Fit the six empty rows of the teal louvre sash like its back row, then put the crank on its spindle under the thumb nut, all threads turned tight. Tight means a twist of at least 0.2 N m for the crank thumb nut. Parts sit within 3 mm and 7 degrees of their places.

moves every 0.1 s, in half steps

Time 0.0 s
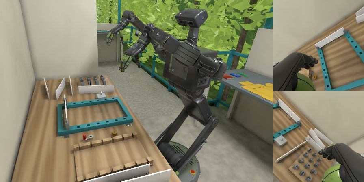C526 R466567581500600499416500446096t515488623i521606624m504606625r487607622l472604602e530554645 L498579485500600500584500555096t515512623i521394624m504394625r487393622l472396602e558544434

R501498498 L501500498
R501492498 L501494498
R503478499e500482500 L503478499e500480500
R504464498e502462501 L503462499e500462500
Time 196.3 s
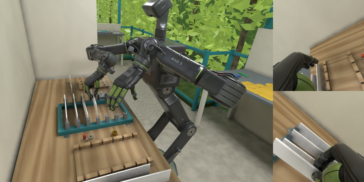C526 R450617467500600501408500460000t515539624i524554625m506553626r490540557l478541551e434577544 L495584397500600500579500562096t515512623i521394624m504394625r487393622l472396602e580560381

R504504505505494513500
R501506506507496512500
R501510506504498508500
R501512503
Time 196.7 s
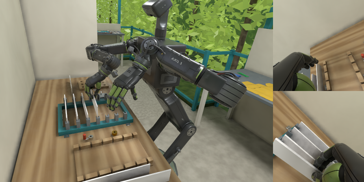C526 R450619468491599505410494457000t515539624i524554625m506553626r490540557l478541551e434576542 L495584397500600500579500562096t515512623i521394624m504394625r487393622l472396602e580560381

R501514503
R501512503
R501508498
R504504493
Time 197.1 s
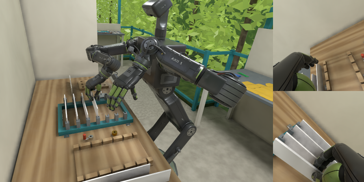C526 R450622467491599505410494457000t515539624i524554625m506553626r490540557l478541551e434577542 L495584397500600500579500562096t515512623i521394624m504394625r487393622l472396602e580560381

hold
R501502498
R501508503498500499500
R501516506497498498500
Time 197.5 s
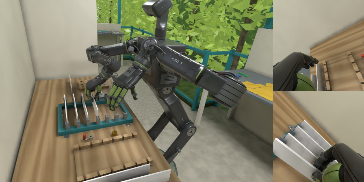C526 R450623466491600504410494457000t515539624i524554625m506553626r490540557l478541551e435578541 L495584397500600500579500562096t515512623i521394624m504394625r487393622l472396602e580560381

R500522507494500498500
R498524506494500498500e499510516
R498524506494500498500
R498522506
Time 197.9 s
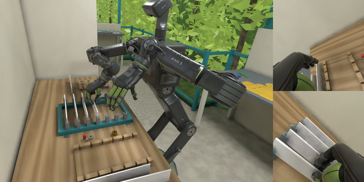C526 R450628467493600500410494457000t515539624i524554625m506553626r490540557l478541551e435581545 L495584397500600500579500562096t515512623i521394624m504394625r487393622l472396602e580560381

R499514504498500499500
hold
hold
Rt501508498i499497499m500496498r500499500
Rt501500500i500499500m500499500r500500501
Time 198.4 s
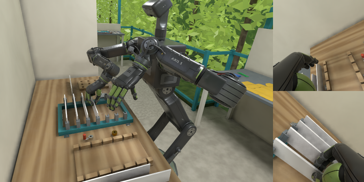C526 R450630467493600500410494457001t515538625i523554625m506553626r490539557l478541551e435582546 L495584397500600500579500562096t515512623i521394624m504394625r487393622l472396602e580560381

Rt500498500i500502500m500502500r500501500
Rt500496500i500504500m500504500r500501500
Rt500491499i501511500m500513499r500500502l500499501
Rt500490499i500511500r500500504l501498505
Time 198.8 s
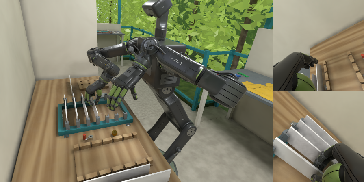C526 R450630467493600500410494457014t515532624i524561625m506561625r490540558l478541551e435582546 L495584397500600500579500562096t515512623i521394624m504394625r487393622l472396602e580560381

Rt500494500i500507501m500508500l500499504
Ri500502500r500501505l501498504
Rr500500504l501499504
Rr500500504l501499504
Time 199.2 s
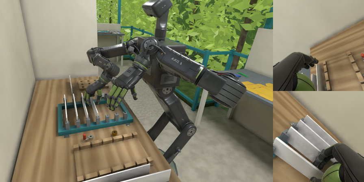C526 R450630467493600500410494457023t515528625i524565625m506566626r490540564l479539557e435582545 L495584397500600500579500562096t515512623i521394624m504394625r487393622l472396602e580560381

R501496503l500501503
R501490503l500500501
R501480503l500500501
R501466503
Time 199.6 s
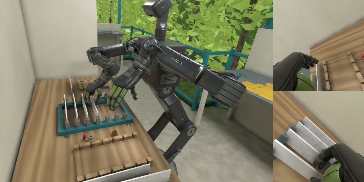C526 R450627468493600500410494457023t515528625i524565625m506566626r490540566l479539559e435581545 L495584397500600500579500562096t515512623i521394624m504394625r487393622l472396602e580560381

R494458508
R485454522
R473460540498500499500e490468547
R459470557499502497500
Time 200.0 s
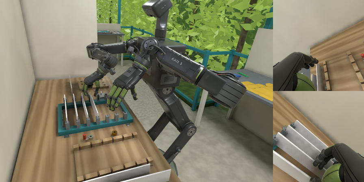C526 R445618473494600499410494457023t515528625i524565625m506566626r490540566l479539559e433576551 L495584397500600500579500562096t515512623i521394624m504394625r487393622l472396602e580560381

R449482572
R444492580
R440498585499502497500
R439500587e525488613
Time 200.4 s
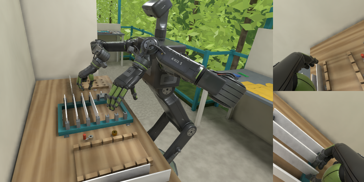C526 R432617491496600500409496458023t515528625i524565625m506566626r490540566l479539559e434573573 L495584397500600500579500562096t515512623i521394624m504394625r487393622l472396602e580560381

R438498586e532480611
R438498586498502499500
R439500584499502497500
R440500585
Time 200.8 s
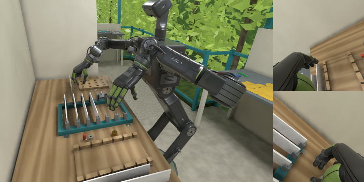C526 R418617509497600500409497459023t515528625i524565625m506566626r490540566l479539560e442570596 L495584397500600500579500562096t515512623i521394624m504394625r487393622l472396602e580560381

R439498584500502500500
R438498586498502499500
R438498586499502497500
R438498586
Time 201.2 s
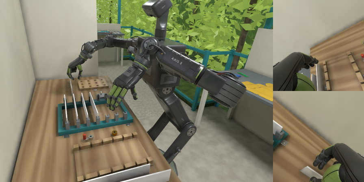C526 R404617527499600500408499460023t515528625i524565625m506566626r490540566l479539560e452568610 L495584398500600500579500562096t515512623i521394624m504394625r487393622l472396602e580560381

R439500584500502500500
R443502582500502500500
R447508575
R454522561500502500500
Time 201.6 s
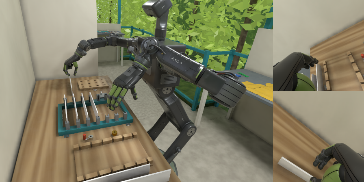C526 R391619544499600500408499461023t515528625i524565625m506566626r490540566l479539560e459567617 L495584398500600500579500562096t515512623i521394624m504394625r487393622l472396602e580560381

R468536544
R482544527e500500500
R491540513500500500500
R498528503
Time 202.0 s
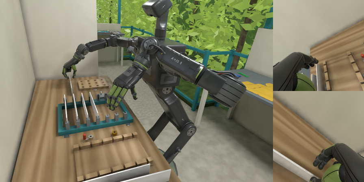C526 R387627549500600500408500461023t515528625i524565625m506566626r490540566l479539560e460567618 L495584398500600500579500562096t515512623i521394624m504394625r487393622l472396602e580560381

R502518501
hold
hold
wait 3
R501500498
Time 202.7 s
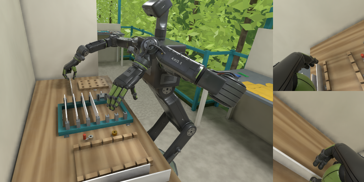C526 R387629549500600500408500461023t515528625i524565625m506566626r490540566l479539560e460568617 L495584398500600500579500562096t515512623i521394624m504394625r487393622l472396602e580560381

hold
hold
hold
R498506499
R495516497
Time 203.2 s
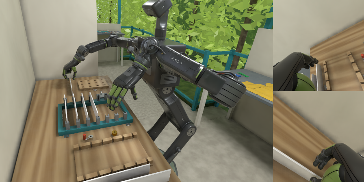C526 R387630549500600500408500461023t515528625i524565625m506566626r490540566l479539560e460568617 L495584398500600500579500562096t515512623i521394624m504394625r487393622l472396602e580560381

R498528496501498498500
R499534497
R500532500
R500522500
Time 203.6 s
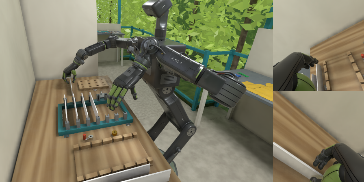C526 R387636548500600500408501460023t515528625i524565625m506566626r490540566l479539560e458570616 L495584398500600500579500562096t515512623i521394624m504394625r487393622l472396602e580560381

R502510501
hold
hold
R500500500
Rt500506500i500496501m500494500
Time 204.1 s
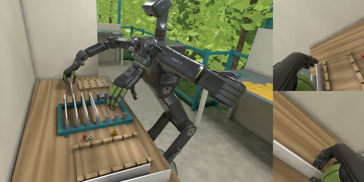C526 R387638548500600500408501460023t515528625i524565625m506566626r490540566l479539560e458571616 L495584398500600500579500562096t515512623i521394624m504394625r487393622l472396602e580560381

hold
Rt500506500i500495500m500494500
Rt500506500i500493500m500494500
Rt500505500i500493500m500494500
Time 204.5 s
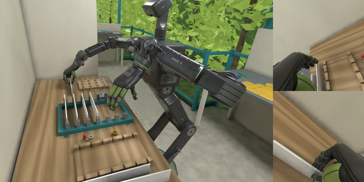C526 R387638548500600500408501460008t515535625i524558626m507558626r490540566l479539560e458571615 L495584398500600500579500562096t515512623i521394624m504394625r487393622l472396602e580560381

Rt500505500i499493500m500494500
Rt500506499i499493499m500494499
Rt500503499i499497499m500498499
Rt501509497i499496498m499497498r500500499l500501499
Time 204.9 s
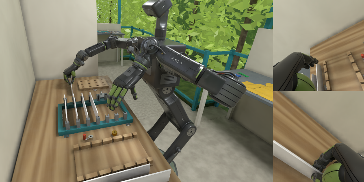C526 R387638548500600500408500460002t515537625i524554626m507554626r490540566l479539559e458571615 L495584398500600500579500562096t515512623i521394624m504394625r487393622l472396602e580560381

Rt502514494i499494497m499495496r500500497l501500497
R500498500t502516494i498493497m499494496l501501497
R500492500i498492497m500493497r500500497
R501482498r500500497l501501498
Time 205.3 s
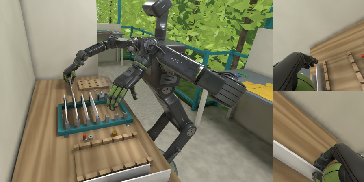C526 R387637548500600500408500460000t515539624i524554626m506554625r490540562l479540556e458571615 L495584398500600500579500562096t515512623i521394624m504394625r487393622l472396602e580560381

R503466499l500500498
R502450501r500500497l500500498
R502430501
R502418497r500501497l500501498
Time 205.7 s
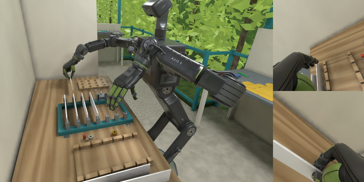C526 R387625549500600500408500461000t515539624i524554626m507554626r490540560l479540554e459568617 L495584398500600500579500562096t515512623i521394624m504394625r487393622l472396602e580560381

R512420486
R523432477
R537452462m499493496r500501498l500501498
R551470445
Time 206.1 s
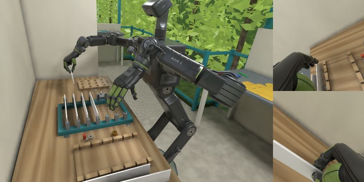C526 R393612542500600501408500461000t515539624i524554626m507554625r490541557l478541552e459566617 L495584398500600500579500562096t515512623i521394624m504394625r487393622l472396602e580560381

R562486433e481492485
R568496428t501514495r500501499
R572500425499500497500
R573500424
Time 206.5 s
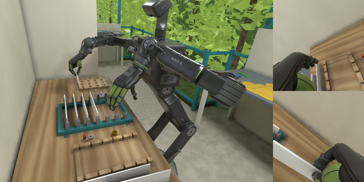C526 R408611526501600500408501461000t515539624i524554626m507554625r490542556l478542551e454565612 L495584398500600500579500562096t515512623i521394624m504394625r487393622l472396602e580560381

R572498425
R572500425501498498500
R572500425
R571500423e450502423
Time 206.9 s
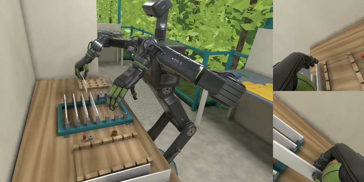C526 R424611510501600500408501460000t515539624i524554626m507554625r490542556l478542551e445567600 L495584397500600500579500562096t515512623i521394624m504394625r487393622l472396602e580560381

R571500423e452498414
R572498425
R572500425501500498500
R572500425
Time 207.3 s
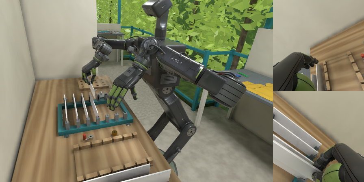C526 R440611493501600500408501460000t515539624i524554626m507554625r490542556l478542551e435568579 L495584397500600500579500562096t515512623i521394624m504394625r487393622l472396602e580560381

R571498427
R571500427e487494380
R566504431e496468384
R559510438e503454399
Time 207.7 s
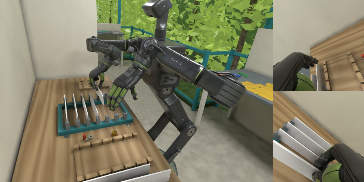C526 R455612478501600500408501460000t515539624i524554626m507554625r490542556l478542551e432565554 L495584397500600500579500562096t515512623i521394624m504394625r487393622l472396602e580560381

R546516454e508474421
R533520469500500500500e508498445
R517522485
R508516496
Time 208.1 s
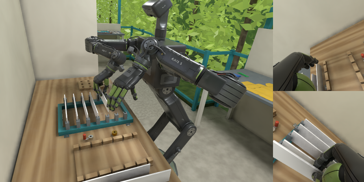C526 R461616472501600501408502460000t515539624i524554626m507554625r490542556l478542551e433563541 L495584397500600500579500562096t515512623i521394624m504394625r487393622l472396602e580560381

R502508501
hold
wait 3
R501500503
R499500504
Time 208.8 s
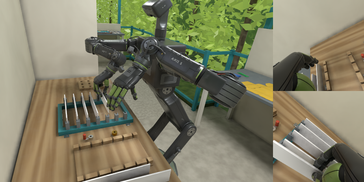C526 R461617472501600501408502460000t515539624i524554626m507554625r490542556l478542551e433564541 L495584397500600500579500562096t515512623i521394624m504394625r487393622l472396602e580560381

hold
hold
hold
Rr499498501
hold
hold
Rr500499501
Rr500499501
Rr500499501
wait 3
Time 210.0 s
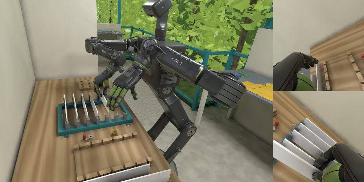C526 R461617472501600501408502460000t515539624i524554626m507554625r490539558l478542551e433564541 L495584397500600500579500562096t515512623i521394624m504394625r487393622l472396602e580560381

R502502504501500506500e502490489
R502504504501502513500e507482476
R502506504502502516500e505476475
R504506505503502514500
